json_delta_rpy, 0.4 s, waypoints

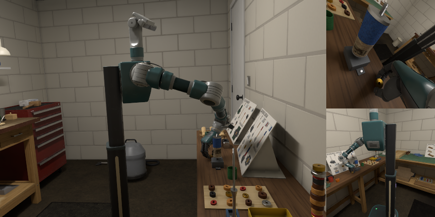R 423 -100 24, 0 0 -100, -97 -26 0, 22, tips 15 26 124, 25 63 125, 6 64 126, -10 43 56, -22 42 51. Base. Camera -111 -1448 515, 20 97 -14, 98 -21 -5

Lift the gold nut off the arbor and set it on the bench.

{"arm": {"position": {"x": -0.1, "y": 0.8, "z": -6.7}, "rotation": {"roll": 0.2, "pitch": -0.3, "yaw": 0.2}, "grip": 0.29, "thumb": {"thumb_x": -0.1, "thumb_y": -3.5, "thumb_z": 0.1}, "index": {"index_x": 0.1, "index_y": 3.8, "index_z": 0.0}, "middle": {"middle_x": 0.0, "middle_y": 4.0, "middle_z": 0.1}, "ring": {"ring_x": -0.1, "ring_y": 0.2, "ring_z": -0.3}, "little": {"little_x": 0.4, "little_y": 0.0, "little_z": 0.1}}, "base": {"forward": 0.1, "left": 0.1, "turn_left": 0.0}}
